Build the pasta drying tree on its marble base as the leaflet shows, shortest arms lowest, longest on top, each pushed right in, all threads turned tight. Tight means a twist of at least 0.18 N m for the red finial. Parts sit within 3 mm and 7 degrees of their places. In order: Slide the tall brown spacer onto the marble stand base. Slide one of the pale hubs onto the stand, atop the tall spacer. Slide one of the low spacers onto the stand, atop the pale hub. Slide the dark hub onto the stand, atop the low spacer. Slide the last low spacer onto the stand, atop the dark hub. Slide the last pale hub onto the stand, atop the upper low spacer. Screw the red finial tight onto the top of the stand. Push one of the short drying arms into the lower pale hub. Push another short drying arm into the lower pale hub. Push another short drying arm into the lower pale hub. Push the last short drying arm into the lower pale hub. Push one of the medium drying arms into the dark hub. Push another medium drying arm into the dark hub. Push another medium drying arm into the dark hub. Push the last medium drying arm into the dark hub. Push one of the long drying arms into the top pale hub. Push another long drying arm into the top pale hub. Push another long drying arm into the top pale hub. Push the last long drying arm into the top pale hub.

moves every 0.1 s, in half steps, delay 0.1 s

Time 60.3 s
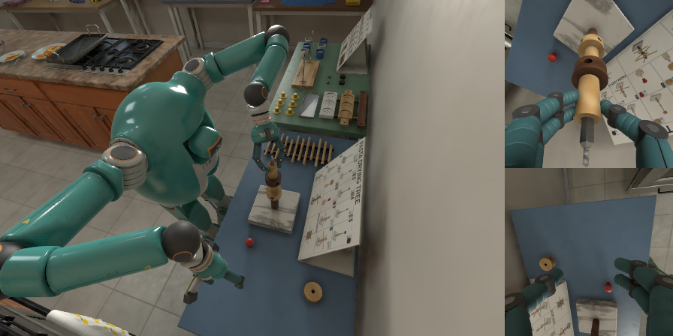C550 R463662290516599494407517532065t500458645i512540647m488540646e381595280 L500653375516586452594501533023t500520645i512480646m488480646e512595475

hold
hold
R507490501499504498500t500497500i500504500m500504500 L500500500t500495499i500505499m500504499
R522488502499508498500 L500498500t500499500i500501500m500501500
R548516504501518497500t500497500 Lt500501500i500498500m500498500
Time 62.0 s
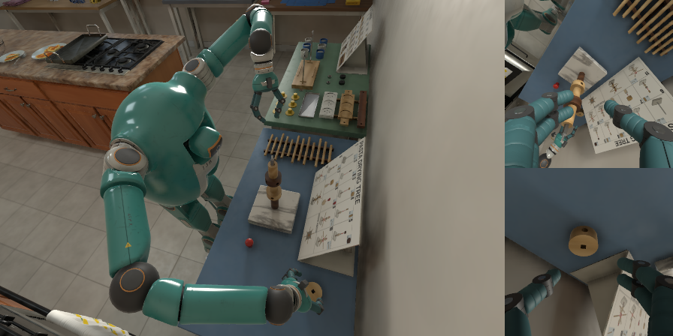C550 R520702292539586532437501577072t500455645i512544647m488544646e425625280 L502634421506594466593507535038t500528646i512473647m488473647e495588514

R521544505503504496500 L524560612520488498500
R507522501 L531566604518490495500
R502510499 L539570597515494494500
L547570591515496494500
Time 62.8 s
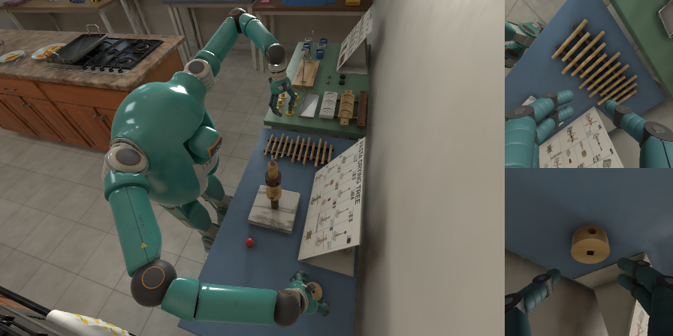C550 R524710293542585532439500579072t500455645i512544647m488544646e430634283 L520664463513598488589494545038t500528646i512473647m488473647e475595534

L564568563509500495500
L551552548507500496500
L533534532505500497500
L517516514
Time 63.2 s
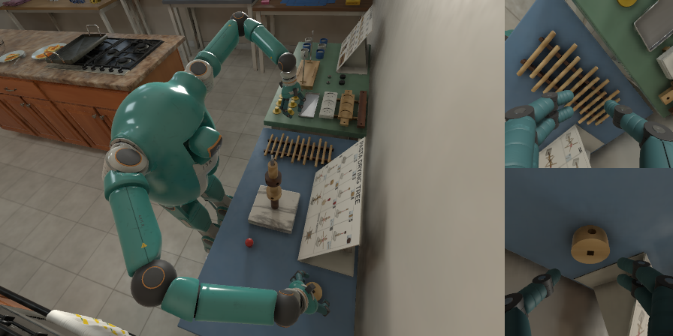C550 R524710293542585532439500579072t500455645i512544647m488544646e430634283 L532677476515599493589489544038t500528646i512473647m488473647e476599535

L505506504
hold
hold
R498516501
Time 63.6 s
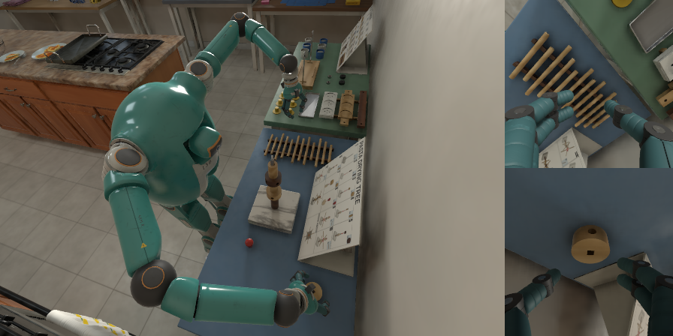C550 R524709293542585532439500579072t500455645i512544647m488544646e430634283 L534678477516599494589488544038t500528646i512473647m488473647e476599535

R496534502500502500500
R496544502
R498544501
R500536500
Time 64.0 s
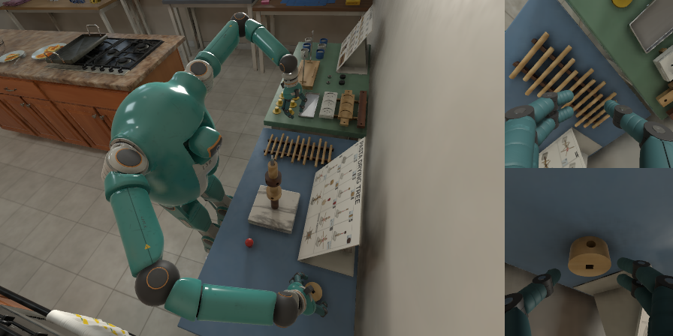C550 R524717293542585532439500580072t500455645i512544647m488544646e431637284 L534678477516599494589488544038t500528646i512473647m488473647e476599535

R500526500
R500512500
hold
hold
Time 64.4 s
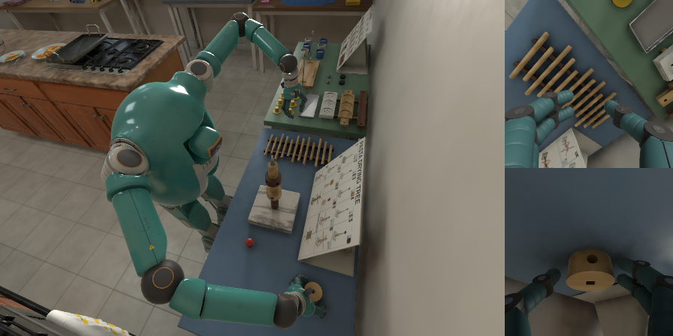C550 R524721293543585532440500580072t500455645i512544647m488544646e432641286 L534678477516599494589488544038t500528646i512473647m488473647e476599535

hold
Rt500508500i500492500m500491500
Rt500512500i500488500m500488500
Rt500512500i500488500m500488500
Rt500502500i500498500m500498500
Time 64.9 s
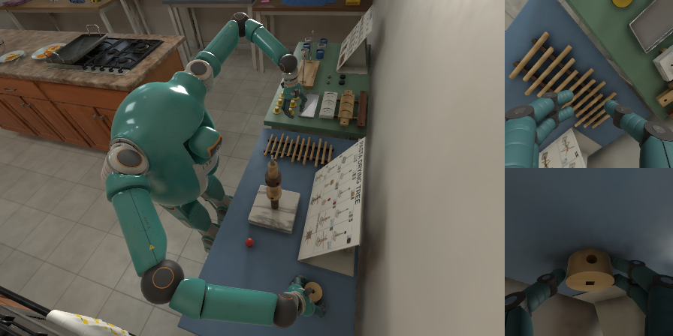C550 R524721293542585532440500580055t500463646i512536647m488536646e432641286 L534678477516599494589488544038t500528646i512473647m488473647e476599535

Rt500504499i500497500m500497500
Rt500510498i500494499m500494499
Rt500512498i500492499m500491499
Rt500513497i500490498m500489498
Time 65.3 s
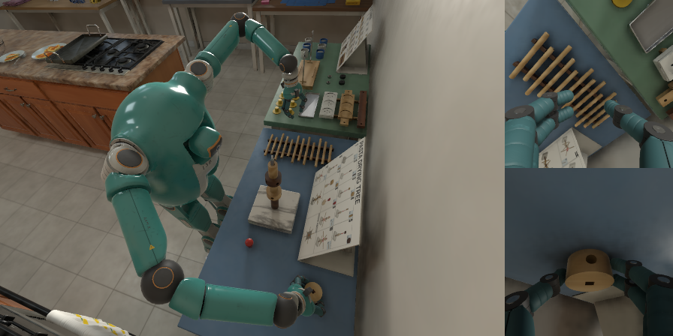C550 R524721293542585532440500580051t500466645i512534647m488534646e432641286 L534678477516599494589488544038t500528646i512473647m488473647e476599535

R500488500t500512498i500489498m500488498e503484496
R500466500
R498436513500494500500
R491416534503484501500
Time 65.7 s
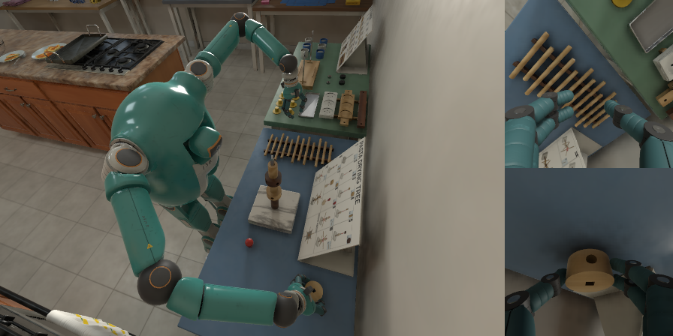C550 R524716293542585532439500579050t500466645i512533647m488534646e431638285 L534678477516599494589488544038t500528646i512473647m488473647e476599535

R487402555504478500500
R482400569504474498500e483446486
R481402574505472497500e487448489
R477400576506472499500
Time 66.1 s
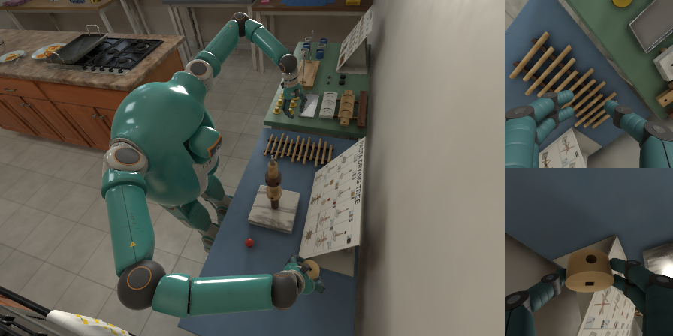C550 R521695306537583541427499568050t500466645i512533647m488534646e427627281 L534678477516599494589488544038t500528646i512473647m488473647e476599535

R475402575505476502500 L500500500
R474396573504482500500
R472400574503484501500e490452499
R469400573502486504500e496450502
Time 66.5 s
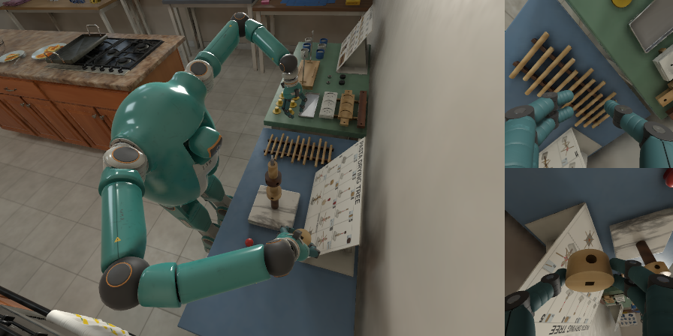C550 R515674322530582549417498556050t500466645i512533647m488534646e425617280 L534678477516599494589488544038t500528646i512473647m488473647e476599535

R469400573502488504500e500454504
R470404575501490502500e504456507
R470406580499488503500
R469410582499484503500
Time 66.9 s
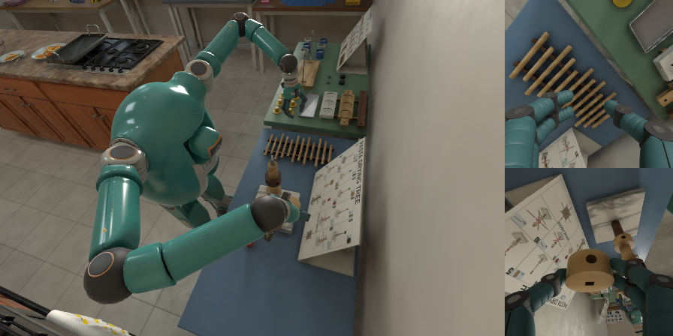C550 R509652338525582551413496549050t500466645i512533647m488534646e424607281 L534678477516599494589488544038t500528646i512473647m488473647e476599535

R473414589498480501500
R474422596496478500500
R477434601495474498500e550464534
R480448602495470496500e556468540
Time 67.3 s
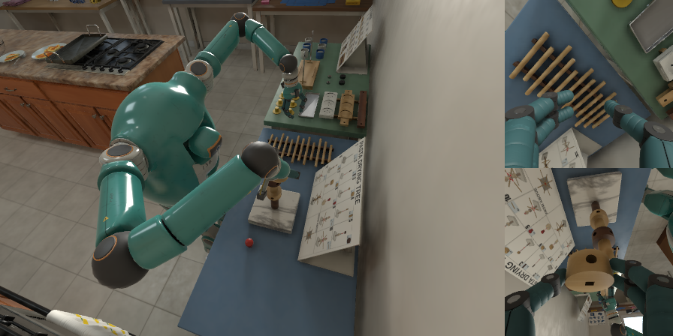C550 R502635358517584552407497535050t500466645i512533647m488534646e431599285 L534678477516599494589488544038t500528646i512473647m488473647e476599535

R485474585497474495500e548482533
R491508550499484498500e530500518
R497520520500492500500
R500512504
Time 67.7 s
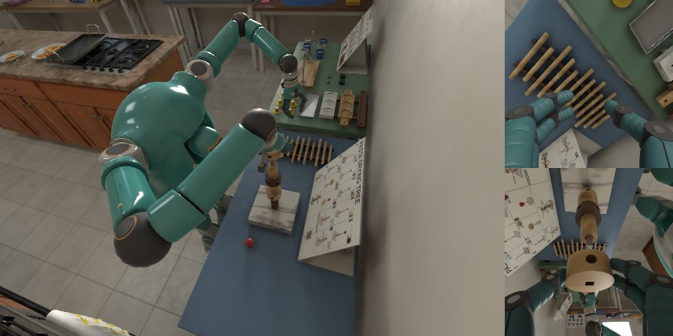C550 R500632373511585552402500520050t500466645i512533647m488534646e440595291 L534679477516599494589488544038t500528646i512473647m488473647e477599535

hold
R500500500
hold
R500502500
R500506500499500503500
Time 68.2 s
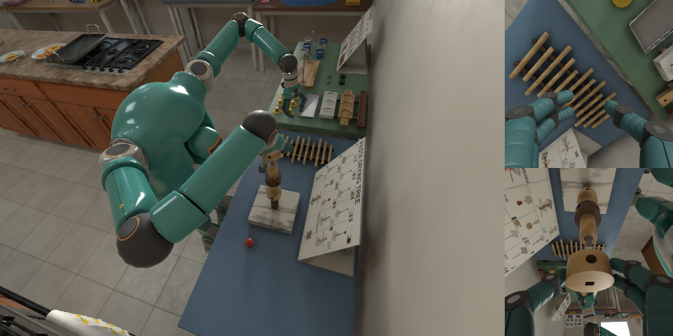C550 R500632373510585552402500520050t500466645i512533647m488534646e441596292 L534678477516599494589488544038t500528646i512473647m488473647e476599535

R500510500498498505500
R500510500
R500510500
R498510501
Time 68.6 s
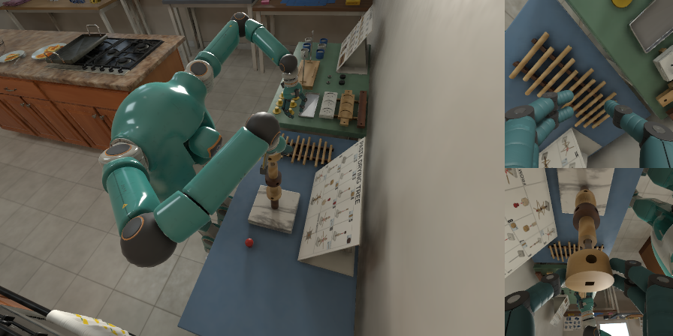C550 R500634373508585552402498519050t500466645i512533647m488534646e442597292 L534678477516599494589488544038t500528646i512473647m488473647e476599535

R498510501
R500510500
R502510499
R503510501
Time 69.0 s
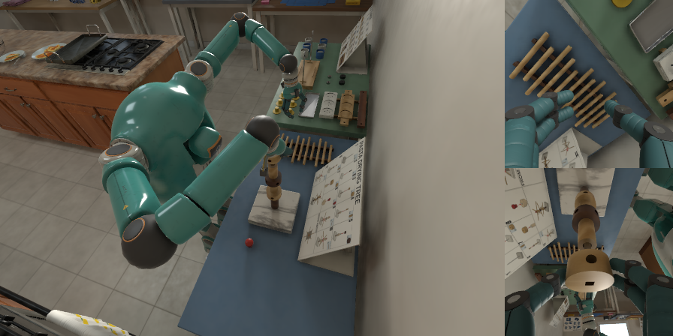C550 R499637373508585551402498519050t500466645i512533647m488534646e442598292 L534678477516599494589488544038t500528646i512473647m488473647e476599535

R501510502
R498510501
R500510500
R500510500
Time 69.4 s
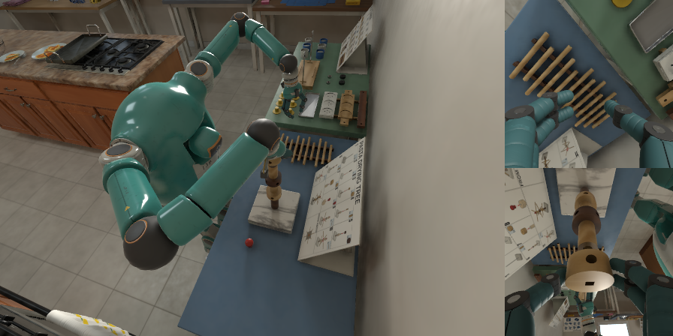C550 R500639374508585552402498519050t500466645i512533647m488534646e442599291 L534678477516599494589488544038t500528646i512473647m488473647e476599535

R500508500
hold
hold
hold
R500510500498498501500
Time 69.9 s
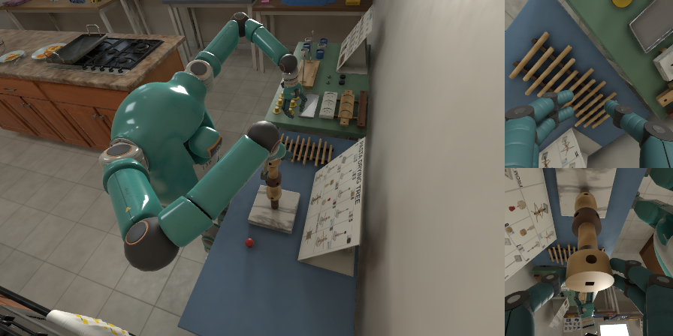C550 R500640374508585552402498519050t500466645i512533647m488534646e442600291 L534678477516599494589488544038t500528646i512473647m488473647e476599535

R500518500
R500520500500498500500
R500518500
R500514500500498500500
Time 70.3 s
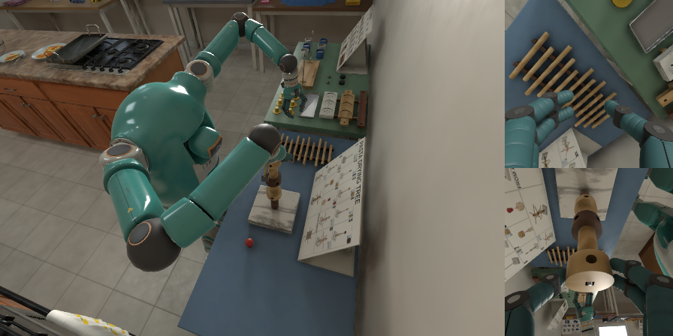C550 R500643374507586551402498517050t500466645i512533647m488534646e443601291 L534678477516599494589488544038t500528646i512473647m488473647e476599535

R500510500
hold
hold
R500502500
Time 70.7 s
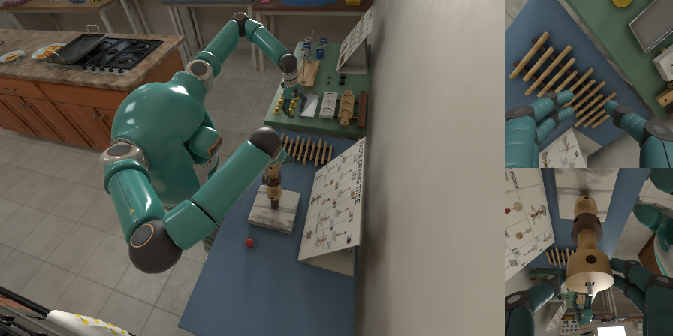C550 R499645374506586551401498516050t500466645i512533647m488534646e443602291 L534678477516599494589488544038t500528646i512473647m488473647e476599535

Re498494501
hold
hold
Rt500509499i500493499m500492499
